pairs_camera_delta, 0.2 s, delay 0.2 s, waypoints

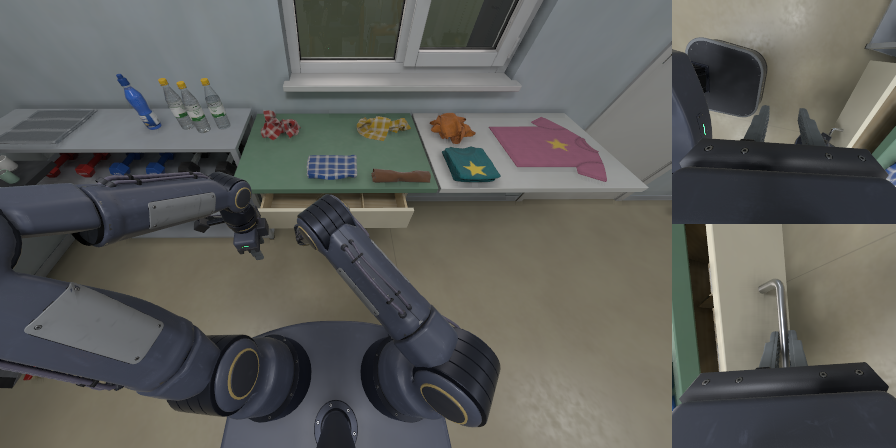R -5 14 940, 42 -7 90, 1 100 8, 12. L -213 67 623, 0 58 81, -17 -80 57, 40. Base. Head 0 54. Camera 1439, 0 -58 -81

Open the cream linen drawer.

R: position x=-1 y=+35 z=-24 rotation rx=+0.2 ry=-0.2 rz=+0.3 grip=-6 | L: position x=+0 y=+0 z=+0 rotation rx=+0.2 ry=+0.2 rz=+0.6 | base forward=+0 left=+0 turn_left=+0.0
